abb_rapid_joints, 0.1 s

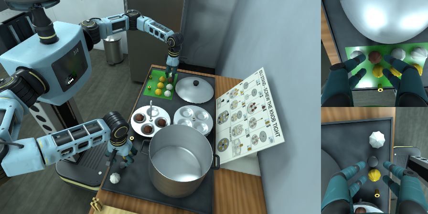R joints 109 60 -116 116 -85 78 54, 426 -237 865, 0 0 -100, -100 0 0, 38, tips 19 -27 131, 19 27 131, -19 27 131, -19 -27 131. L joints 86 67 -89 94 -92 87 -63, 488 362 864, 0 0 -100, -1 -100 0, 37, tips 19 27 131, 19 -27 131, -19 -27 131, -19 27 131. Torso joints 619. Base. Camera 630 -539 1556, -14 66 -74, 96 27 5
T_ROB_R: MoveAbsJ [109.2,59.8,-115.7,116.3,-85.4,77.9,53.7], vmax, fine, tool0;
T_ROB_R: g_MoveTo 37.5;
T_ROB_R: Set_thumb [18.8,-27.0,130.7];
T_ROB_R: Set_index [18.6,26.7,131.3];
T_ROB_R: Set_middle [-18.6,26.9,130.8];
T_ROB_R: Set_ring [-18.6,-26.6,131.1];
T_ROB_L: MoveAbsJ [86.1,66.9,-88.9,94.4,-91.7,87.5,-62.9], vmax, fine, tool0;
T_ROB_L: g_MoveTo 37.4;
T_ROB_L: Set_thumb [18.8,27.1,130.7];
T_ROB_L: Set_index [18.6,-26.5,130.5];
T_ROB_L: Set_middle [-18.6,-26.9,131.0];
T_ROB_L: Set_ring [-18.6,26.8,131.1];
Set_torso [619.2];
Set_base [0.0,0.0,0.0];

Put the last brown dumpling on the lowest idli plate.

T_ROB_R: g_MoveTo 37.9;
T_ROB_R: Set_thumb [18.8,-27.5,130.6];
T_ROB_R: Set_index [18.6,26.6,131.4];
T_ROB_R: Set_middle [-18.6,27.4,130.7];
T_ROB_R: Set_ring [-18.6,-26.9,131.2];
T_ROB_L: MoveAbsJ [83.9,66.2,-89.8,93.6,-92.7,84.7,-62.9], vmax, fine, tool0;
T_ROB_L: g_MoveTo 32.0;
T_ROB_L: Set_thumb [18.9,25.7,130.7];
T_ROB_L: Set_index [18.6,-24.0,130.5];
T_ROB_L: Set_middle [-18.6,-23.5,130.5];
T_ROB_L: Set_ring [-18.6,23.3,130.6];
Set_base [-0.1,0.1,0.0];
